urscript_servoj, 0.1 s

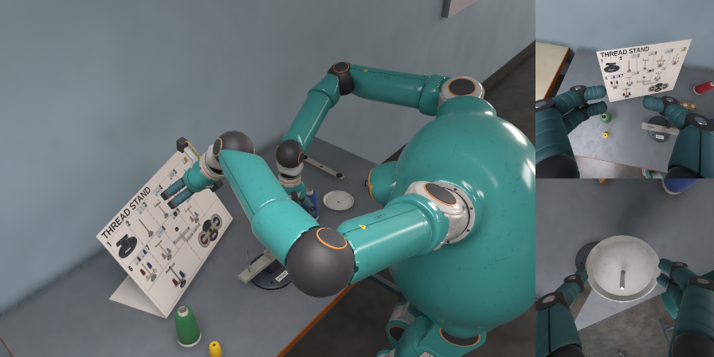R joints 98 31 -91 98 88 -72 -135, 411 11 140, 1 0 -100, -75 -66 -1, 96, tips 0 -61 146, 12 53 147, -12 53 147. L joints 120 96 -94 117 -96 53 -47, 541 296 434, 70 -14 -70, -20 -98 0, 44, tips 0 31 129, 12 -30 131, -12 -30 130. Torso joints 472. Base. Camera -5 949 1088, 36 -71 -61, -91 -42 -5
servoj([1.7181, 0.5496, -1.5800, 1.7028, 1.5429, -1.2579, -2.3492]) # right
rq_move(60) # right
set_thumb([0.000, -0.061, 0.146]) # right
set_index([0.012, 0.053, 0.147]) # right
set_middle([-0.012, 0.053, 0.147]) # right
servoj([2.0873, 1.6696, -1.6405, 2.0457, -1.6799, 0.9201, -0.8230]) # left
rq_move(166) # left
set_thumb([0.000, 0.031, 0.129]) # left
set_index([0.012, -0.030, 0.131]) # left
set_middle([-0.012, -0.030, 0.130]) # left
set_torso([0.472])
set_base([0.000, 0.000, 0.0000])

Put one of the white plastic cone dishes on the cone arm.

servoj([1.6897, 0.5319, -1.6061, 1.6808, 1.5105, -1.2271, -2.3513]) # right
rq_move(91) # right
set_thumb([0.000, -0.049, 0.147]) # right
set_index([0.012, 0.045, 0.147]) # right
set_middle([-0.012, 0.043, 0.147]) # right
rq_move(165) # left
set_thumb([0.000, 0.032, 0.129]) # left
set_base([0.000, 0.000, 0.0003])
